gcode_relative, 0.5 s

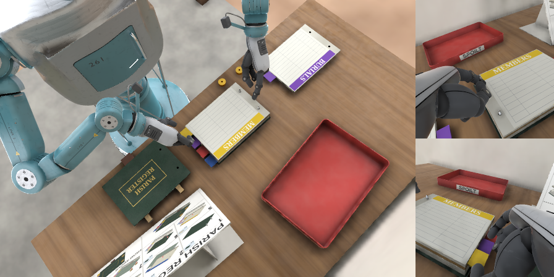R 453 36 877, -5 54 -84, 99 15 4, 30, tips 16 16 107, 16 78 108, 6 43 74. L 445 271 894, -12 -47 -87, -99 0 14, 0, tips 33 -78 94, 29 -110 121, 5 -40 64. Base. Camera 806 -39 1711, -32 13 -94, 61 79 -10

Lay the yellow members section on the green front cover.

T1 G91 G1 X1.8 Y8.2 Z-5.6 A1.6 B1.8 C-3.0 S30.3
T2 G91 G1 X-5.4 Y11.2 Z-4.5 A-0.2 B1.4 C3.3 S0.0
